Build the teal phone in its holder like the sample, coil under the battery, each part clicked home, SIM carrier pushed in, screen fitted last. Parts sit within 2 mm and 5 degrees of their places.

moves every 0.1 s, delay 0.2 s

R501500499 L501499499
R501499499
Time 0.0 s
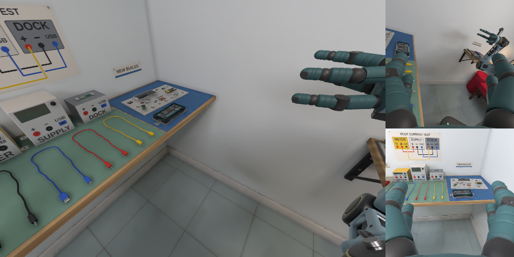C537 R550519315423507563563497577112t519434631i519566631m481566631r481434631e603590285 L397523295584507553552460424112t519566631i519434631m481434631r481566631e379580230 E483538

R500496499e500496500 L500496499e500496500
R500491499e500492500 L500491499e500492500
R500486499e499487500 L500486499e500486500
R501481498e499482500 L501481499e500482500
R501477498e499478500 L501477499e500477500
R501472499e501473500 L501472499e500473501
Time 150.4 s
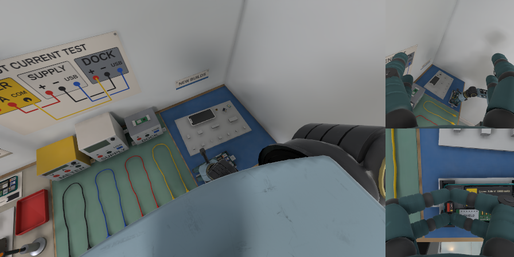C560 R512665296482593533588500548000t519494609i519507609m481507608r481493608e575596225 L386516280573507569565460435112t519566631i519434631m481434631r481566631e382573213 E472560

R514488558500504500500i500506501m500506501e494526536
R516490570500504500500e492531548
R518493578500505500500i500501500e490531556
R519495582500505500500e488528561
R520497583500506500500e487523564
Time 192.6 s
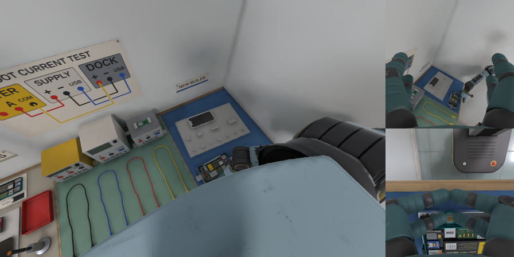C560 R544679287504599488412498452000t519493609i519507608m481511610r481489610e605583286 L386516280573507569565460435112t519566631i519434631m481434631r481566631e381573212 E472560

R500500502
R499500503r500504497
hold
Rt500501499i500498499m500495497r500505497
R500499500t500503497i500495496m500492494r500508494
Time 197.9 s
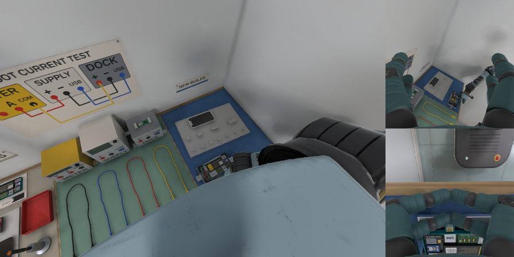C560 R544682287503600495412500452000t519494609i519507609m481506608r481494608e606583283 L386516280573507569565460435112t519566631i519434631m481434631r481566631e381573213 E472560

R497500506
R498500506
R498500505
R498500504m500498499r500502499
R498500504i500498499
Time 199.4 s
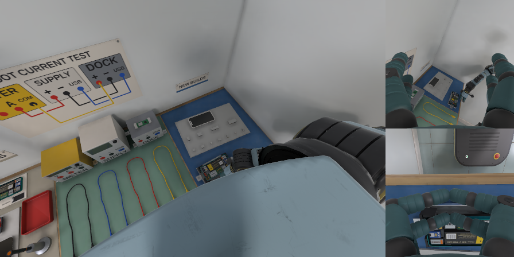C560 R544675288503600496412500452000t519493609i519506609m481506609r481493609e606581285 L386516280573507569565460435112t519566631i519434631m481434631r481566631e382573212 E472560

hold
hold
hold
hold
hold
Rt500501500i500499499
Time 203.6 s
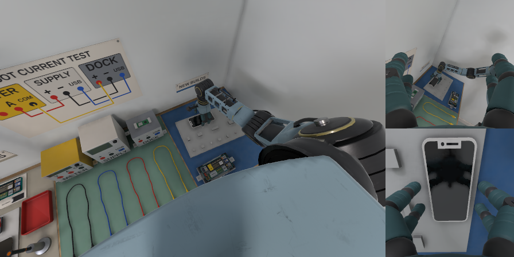C560 R512675371501600500460500591078t519453631i519547631m481547631r481453631e554601309 L386516279573507569565460435112t519566631i519434631m481434631r481566631e382573212 E472560

R501510499
R501507499
R501504499
hold
hold
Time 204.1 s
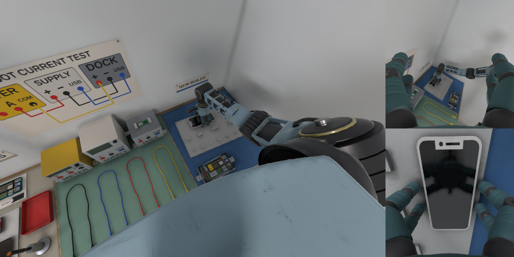C560 R512680371501600500460500591078t519453631i519547631m481547631r481453631e552601309 L386516279573507569565460435112t519566631i519434631m481434631r481566631e382573212 E472560

hold
Rt500505500i500495500m500495500r500504500
hold
Rt500505500
Rt500501500i500499500m500499500r500500499
Rt500504500i500493500m500494500r500506500
Rt500508500i500488500m500488500r500511500
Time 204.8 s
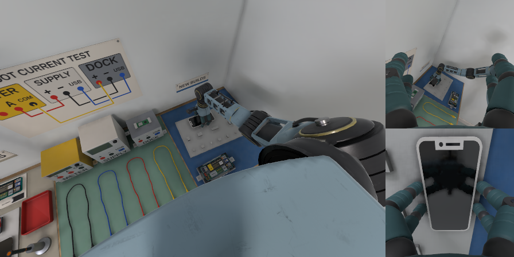C560 R512680371501600500459500591071t519456631i519544631m481544631r481456631e552601310 L386516279573507569565460435112t519566631i519434631m481434631r481566631e382573212 E472560

Rt500510499i500484499m500485499r500515499
hold
R502499499t500508500r500513499
R502496499t500506501i500489500m500489500r500509500
R502492500t500504500i500492500m500492500r500506500
R501489500t500503500i500494500m500494500r500505500
R501487500t500505500i500491500m500491500r500508500
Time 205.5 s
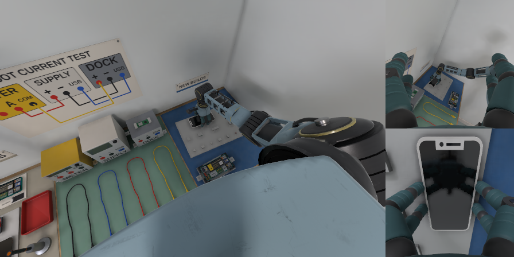C560 R512679371501600500459500591067t519458631i519542631m481542631r481458631e552602309 L386516279573507569565460435112t519566631i519434631m481434631r481566631e382573212 E472560

R501487499t500507500i500488500m500488500r500511500
R501490499t500508499i500487499m500487499r500512499
hold
Rt500508500m500488499
Rt500507500i500489499m500490499r500510500
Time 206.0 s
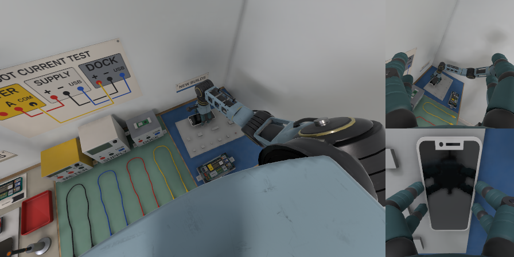C560 R512675371501600500460500591067t519458631i519542631m481541631r481458631e554602309 L386516279573507569565460435112t519566631i519434631m481434631r481566631e382573212 E472560

Rt500505500i500492499m500492499r500508500
Rt500504500i500493500m500493500r500507500
R501498498i500494500m500494500r500506500
R502494491
R505489481i500492500m500493500r500507500
R508486466500499500500t500505500i500491500m500491500r500508500
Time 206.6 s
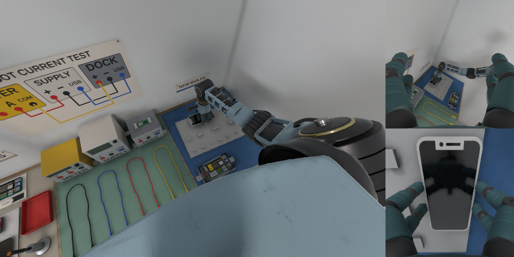C560 R512674371501600500459500591068t519458631i519542631m481542631r481458631e554602309 L386516279573507569565460435112t519566631i519434631m481434631r481566631e382573212 E472560

R511486452500498500500
R513488438500497500500
R514490429500497500500
R515493423499497500500
R515495421499497499500
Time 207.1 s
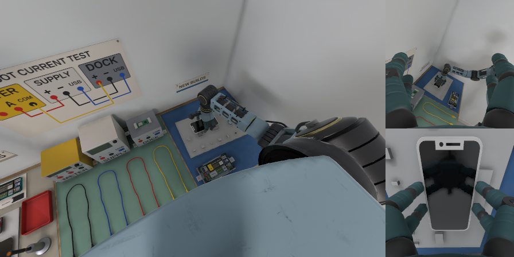C560 R515669357500600501458499591068t519458631i519542631m481542631r481458631e566605300 L386516279573507568565460435112t519566631i519434631m481434631r481566631e382573212 E472560

R516498420499497499500
R515501422499497499500
R514504429499497500500
R512506439
R509508454499498500500
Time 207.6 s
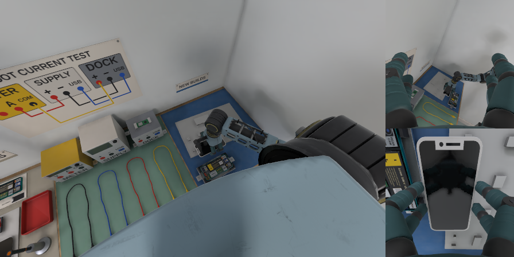C560 R521668325501600502454499589068t519458631i519542631m481542631r481458631e584605282 L386516280573507568565460435112t519566631i519434631m481434631r481566631e382573212 E472560

R506510468
R504508483
hold
hold
R501500499
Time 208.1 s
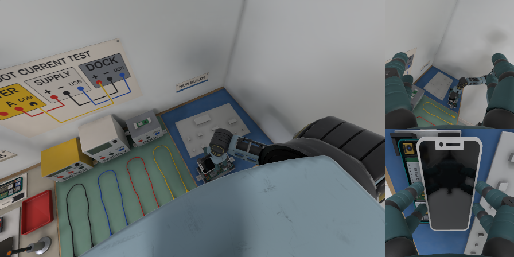C560 R524671307501600501452499587068t519458631i519542631m481542631r481458631e591602273 L386516280573507568565460435112t519566631i519434631m481434631r481566631e382573213 E472560

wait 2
R505500493
R508500488
R511500483
R511501483
R508503487
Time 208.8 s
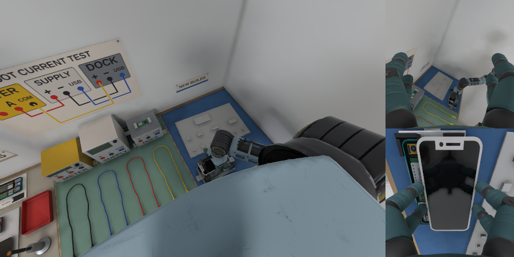C560 R525671305501600501452500587068t519458631i519542631m481542631r481458631e593601272 L386516280573507569565460435112t519566631i519434631m481434631r481566631e382573212 E472560

R505506493
R502507497
R501508499
hold
R501504500
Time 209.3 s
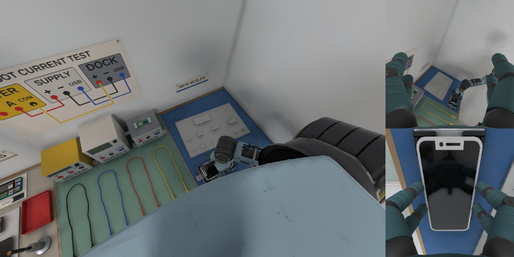C560 R528673300501600501452500587068t519458631i519542631m481542631r481458631e595599269 L386516280573507569565460435112t519566631i519434631m481434631r481566631e381573213 E472560

hold
hold
hold
hold
Rt500502500i500496500m500496500r500504500
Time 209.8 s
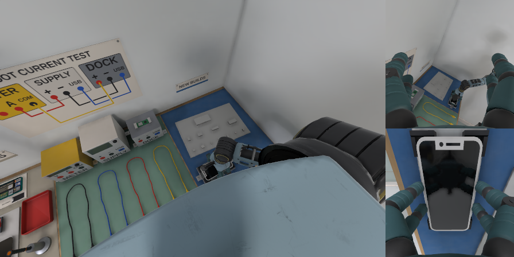C560 R528675300501600501452500587068t519458631i519542631m481542631r481458631e595599269 L386516280573507569565460435112t519566631i519434631m481434631r481566631e382573213 E472560

Rt500501500i500501500m500501500r500501500
Rt500498500i500502500m500502500r500498500
Rt500496500i500504500m500504500r500496500
Rt500496500r500496500
Rt500497500
R501500499r500499500
hold
R501498499
R501495499
R501490499
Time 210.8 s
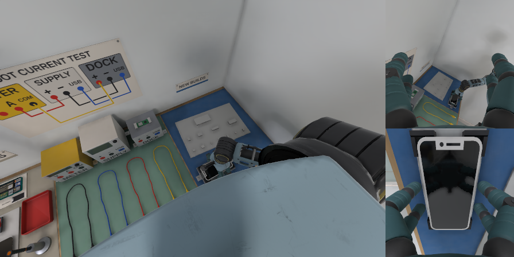C560 R528675300501600501452500587076t519453631i519546631m481546631r481454631e595599269 L386516280573507569565460435112t519566631i519434631m481434631r481566631e382573213 E472560

R501486499
R501484499
R501484499
R501487500
R501492500
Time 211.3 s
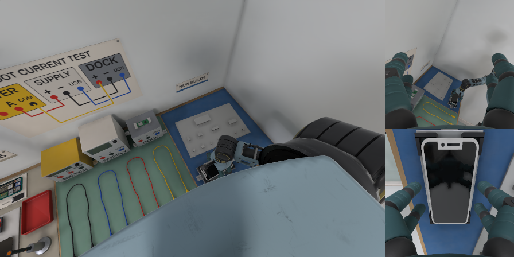C560 R528670300501600501452500587077t519453631i519546631m481546631r481454631e596598269 L386516280573507569565460435112t519566631i519434631m481434631r481566631e382573213 E472560

hold
hold
hold
Rt500507500i500494500m500495500r500506500
Rt500513500i500488500m500489500r500512500
Rt500513500i500488500m500488500r500512500
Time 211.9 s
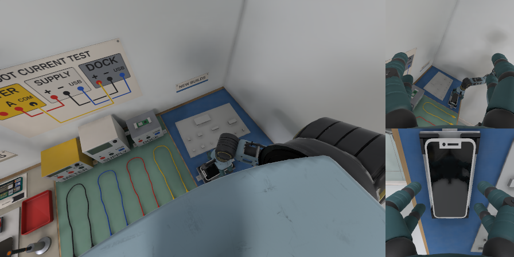C560 R528667300501600501452500587077t519453631i519546631m481546631r481454631e596598270 L386516280573507569565460435112t519566631i519434631m481434631r481566631e382573213 E472560

Rt500512500i500488500m500489500r500512500
Rt500512500i500488500m500488500r500512500
Rt500510500i500488500m500488500r500512500
Rt500503500i500495499m500494499r500505499
Rt500503500i500496500m500496500r500504500
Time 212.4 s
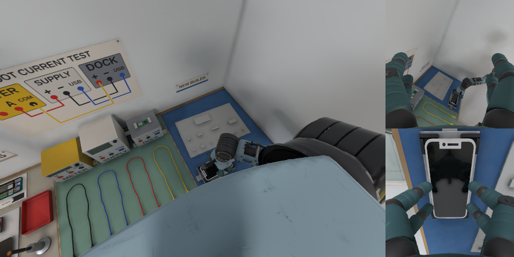C560 R528667300501600501452500587045t519470631i519532631m481533631r481468631e596598270 L386516280573507569565460435112t519566631i519434631m481434631r481566631e382573213 E472560

Rt500502500i500496499m500496499r500504499
Rt500506499i500491498m500491498r500509498
Rt500501500i500498500m500497500r500502500
Rt500504499i500494499m500493499r500506499
R501501500t500498501i500503501m500503501r500497501
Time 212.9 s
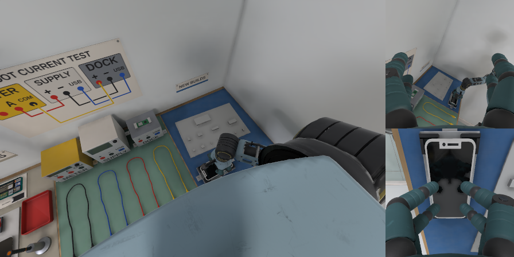C560 R528667300501600501452500587029t519477631i519523630m481523631r481477630e596598270 L386516280573507569565460435112t519566631i519434631m481434631r481566631e382573213 E472560

R501508500
R501516500499501501500m500504501r500497501
R501518500t500499500
R501514500
R501509500
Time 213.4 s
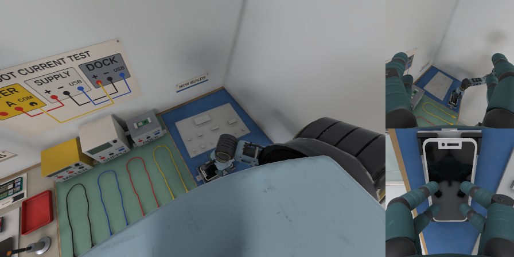C560 R528670300501600500452500588029t519477631i519523631m481523631r481477631e596598270 L386516280573507569565460435112t519566631i519434631m481434631r481566631e382573213 E472560

R501507499
R501509499
R501511499
R501512499
R501512499
